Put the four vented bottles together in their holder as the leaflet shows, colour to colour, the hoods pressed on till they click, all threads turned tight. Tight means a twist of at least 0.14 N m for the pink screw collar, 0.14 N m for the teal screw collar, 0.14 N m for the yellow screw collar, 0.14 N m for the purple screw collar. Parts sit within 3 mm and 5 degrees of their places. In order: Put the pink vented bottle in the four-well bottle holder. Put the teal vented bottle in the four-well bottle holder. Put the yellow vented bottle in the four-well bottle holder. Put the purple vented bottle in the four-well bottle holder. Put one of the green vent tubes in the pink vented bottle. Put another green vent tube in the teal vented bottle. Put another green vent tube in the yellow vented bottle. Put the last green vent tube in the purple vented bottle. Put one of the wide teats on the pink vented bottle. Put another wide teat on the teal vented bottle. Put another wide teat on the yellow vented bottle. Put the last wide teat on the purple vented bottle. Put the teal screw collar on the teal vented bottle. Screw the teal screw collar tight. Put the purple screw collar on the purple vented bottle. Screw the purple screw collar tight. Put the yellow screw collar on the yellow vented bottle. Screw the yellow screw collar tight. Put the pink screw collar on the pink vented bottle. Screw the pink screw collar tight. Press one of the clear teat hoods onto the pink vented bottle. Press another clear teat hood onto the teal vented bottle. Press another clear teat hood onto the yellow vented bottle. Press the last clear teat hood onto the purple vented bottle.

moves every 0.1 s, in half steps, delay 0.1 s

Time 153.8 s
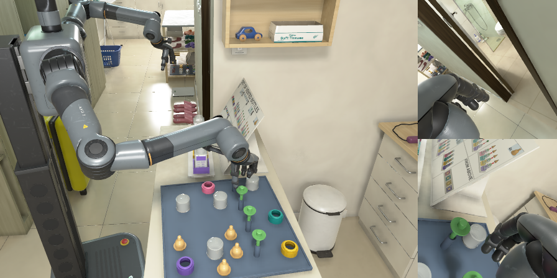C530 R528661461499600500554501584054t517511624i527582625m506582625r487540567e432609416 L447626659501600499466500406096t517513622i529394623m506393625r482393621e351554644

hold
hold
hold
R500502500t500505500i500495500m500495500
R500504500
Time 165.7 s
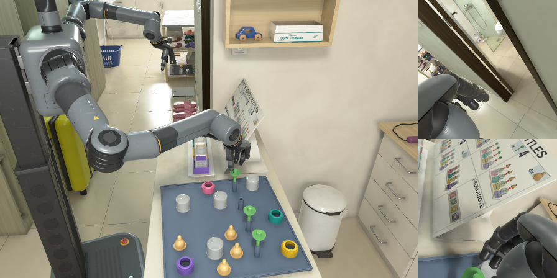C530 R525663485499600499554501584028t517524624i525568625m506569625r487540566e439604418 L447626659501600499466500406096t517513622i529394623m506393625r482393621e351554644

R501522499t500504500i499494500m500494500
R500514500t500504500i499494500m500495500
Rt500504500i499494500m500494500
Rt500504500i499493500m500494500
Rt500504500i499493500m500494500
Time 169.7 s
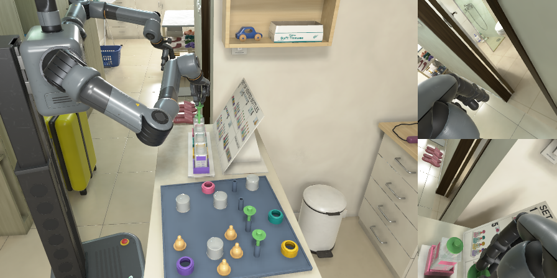C530 R490636564499600498543502591006t517533623i524555625m506556624r487542557e461609458 L447626659501600499466500406096t517513622i529394623m506393625r482393621e351554644

R500502500
R500512500501500499500
R500522503503500500500
R501536501
R500548500
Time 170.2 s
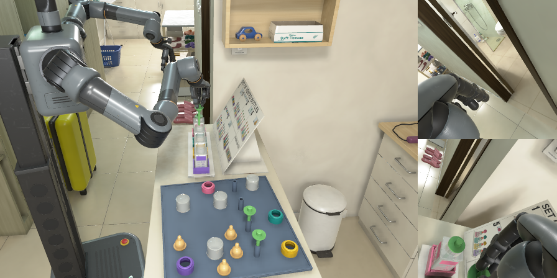C530 R490640565499600500542500591006t517533623i524555625m506556624r487542557e460611457 L447626659501600499466500406096t517513622i529394623m506393625r482393621e351554644

R500556500
R500556500
R500552500
R499544499
R499534499
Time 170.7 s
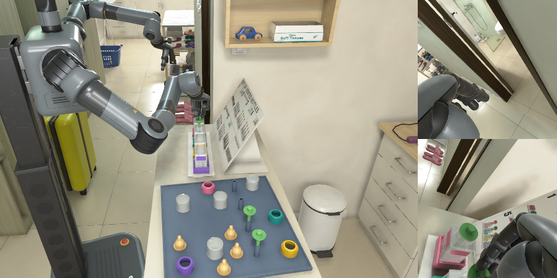C530 R490655565499600500542501591006t517533623i524555625m506556624r487542557e456616457 L447626659501600499466500406096t517513622i529394623m506393625r482393621e351554644

R499526499
R500518500
R500514500t503517495m500492497r500501499
R500510500
R500506500
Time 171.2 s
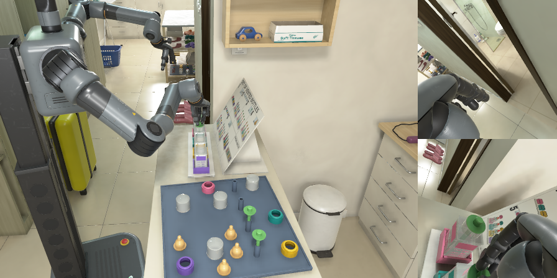C530 R490661564499600500542501591006t517533624i524555625m506556625r486543557e454618457 L447626659501600499466500406096t517513622i529394623m506393625r482393621e351554644

R500504500
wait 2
R500502500t501509498i500495499m500496499
R500500500t500499500i500499500m500499500
Ri500501500m500501500
Rt500499500i500502500m500502500
Rt500499500i500502500m500503500
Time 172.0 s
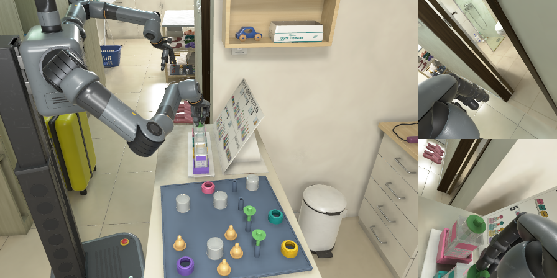C530 R490661565499600500542500591010t517530624i524556626m506557625r486543556e454618457 L447626659501600499466500406096t517513622i529394623m506393625r482393621e351554644

Rt500498500i500503500m500503500
Rt500492499i501512499m500510499r500499504
R500498500t500491499i501515498m500511499r500497506
R500482500t500495500i501515499m500509500r500497507
R500464494t500499500i501506500r500499505
R509458469500502500500i500500501r500500504
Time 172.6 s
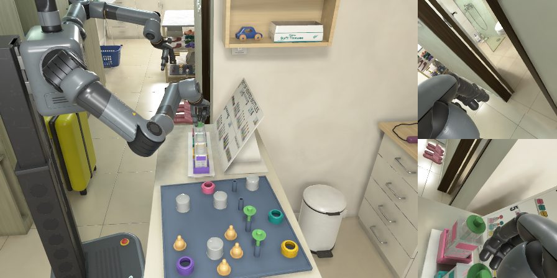C530 R490659565499600500542500591032t517522623i526571624m506569624r487540562e455618457 L447626659501600499466500406096t517513622i529394623m506393625r482393621e351554644

R519462440
R527478416500502500500i500498500r500500502e494472431
R531490403500502500500
R533498402500504500500
R531504403
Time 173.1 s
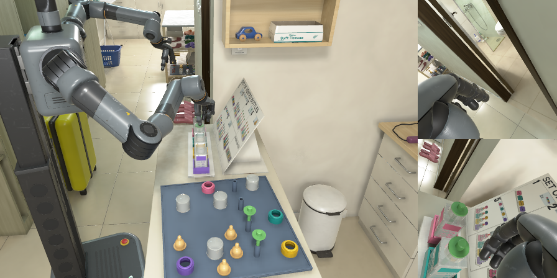C530 R496652547500600500544500590031t517523623i526571625m506571625r487540567e454612442 L447626659501600499466499406096t517513622i529394623m506393625r482393621e351554644

R531506403499502501500
R531506403499502501500
R532506400499504501500
R532506400
R531506403499504499500
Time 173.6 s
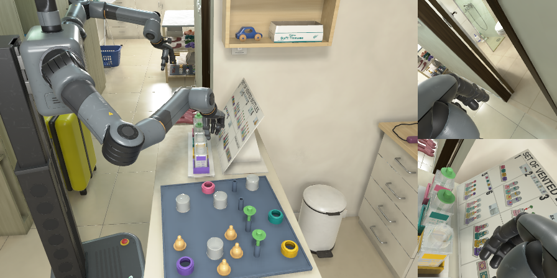C530 R505653520499600500547500588031t517523623i526571625m506571625r487540567e446603423 L447626659501600499466499406096t517513622i529394623m506393625r482393621e351554644

R531506403
R533506402499502501500
R533506402499504501500
R532506400
R532508400500502500500
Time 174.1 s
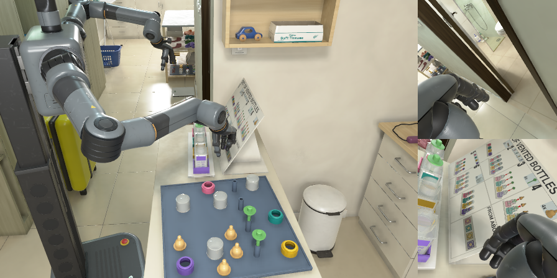C530 R514654493499600499550501587031t517523623i526571625m506571625r487540567e438592412 L447626659501600499466499406096t517513622i529394623m506393625r482393621e351554644

R531506403500504500500
R533506402
R533506402499502501500
R531508403499504501500
R531510403e500498500
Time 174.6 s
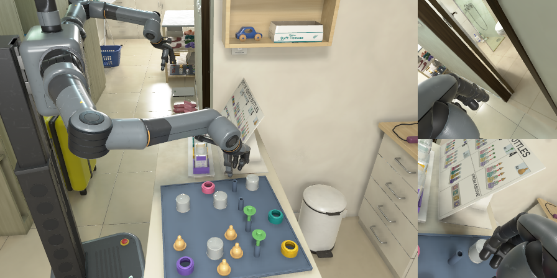C530 R523656465499600500552500586031t517523623i526571625m506571625r487540567e434587408 L447626659501600499466500406096t517513622i529394623m506393625r482393621e351554644

R530510404500502500500
R528512411500502500500
R525516423497504500500
R519516445
R510516468
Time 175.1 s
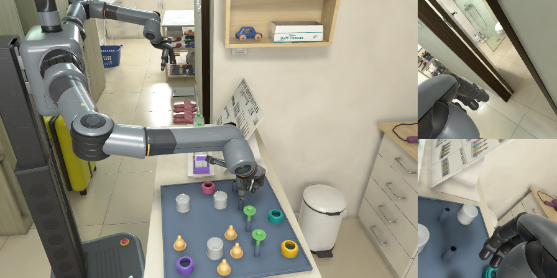C530 R531659440499600500554500584031t517523623i526571625m506571625r487540567e435590410 L447626659501600499466500406096t517513622i529394623m506393625r482393621e351554644

R505510485500500500500
hold
hold
hold
R499512499t500502500i500498500m500497500
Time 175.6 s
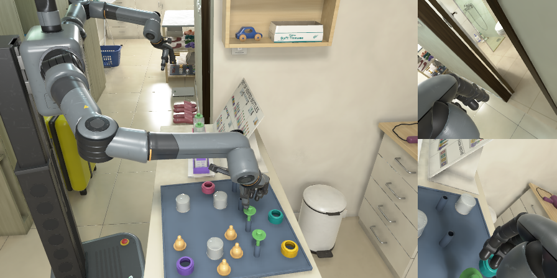C530 R533661436499600500554500584031t517523623i526571624m506571625r487540567e437592411 L447626659501600499466500406096t517513622i529394623m506393625r482393621e351554644

R499524499t500504500i500496500m500495500
R497526500i500496500m500495500
R500522500t500504500i500496500m500494500
R500514500t500503500i500496500m500494500
Rt500503500i500496500m500494500
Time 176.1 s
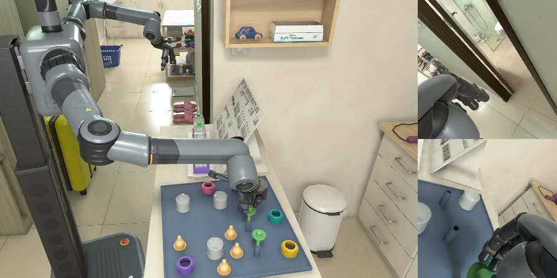C530 R532667436499600500554501584021t517527623i525566625m506564625r487540567e437595412 L447626659501600499466500406096t517513622i529394623m506393625r482393621e351554644

Rt500503500i500495500m500494500
Rt500504500i500495500m500494500
Rt500504500i500495500m500494500
Rt500499500i500495500m500499499
Ri500495500
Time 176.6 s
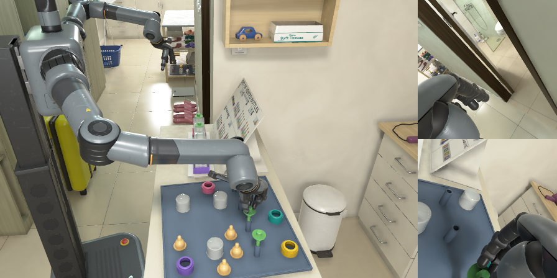C530 R532667436499600500554501584010t517530624i525558625m506556626r487540567e437595412 L447626659501600499466500406096t517513622i529394623m506393625r482393621e351554644

Ri500495500
Rt500502500i500498500m500499500
Rt500509499i500498499m500496499r500500499
Rt501514497i500496498m500494498r500500497
Rt501512497
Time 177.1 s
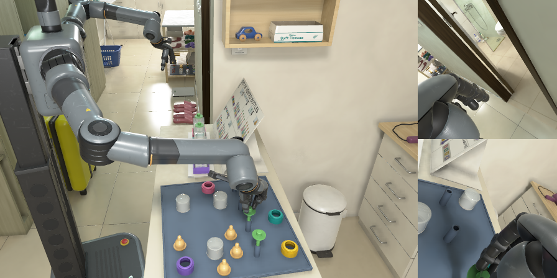C530 R532667436499600500554501584008t517531624i524555625m506556625r487540566e437595412 L447626659501600499466500406096t517513622i529394623m506393625r482393621e351554644

R500498500t501512497i499493498m500493497r500500497
R501482501m500492497r500500497
R501462501500498500500t501512497r500500497
R501436501500494500500t501513496r500500497
R499418501500494500500t501514496r500500497e497456486
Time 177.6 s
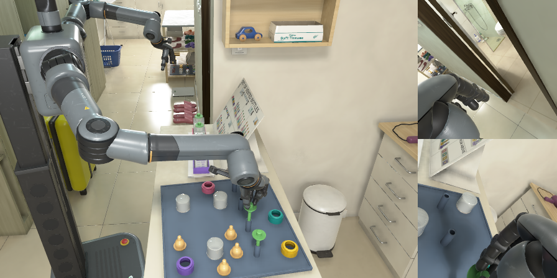C530 R533661436499600500553501585007t517531624i524554625m506555625r487540561e437593412 L447626659501600499466500406096t517513622i529394623m506393625r482393621e351554644

R499404504500494500500e500448486
R497406514500492500500t501515495i499493497m500492496r500501498
R495430547500492500500t501516495
R491456580500494500500i499492497m500491496r500501499
R488476597500494503500r500501499
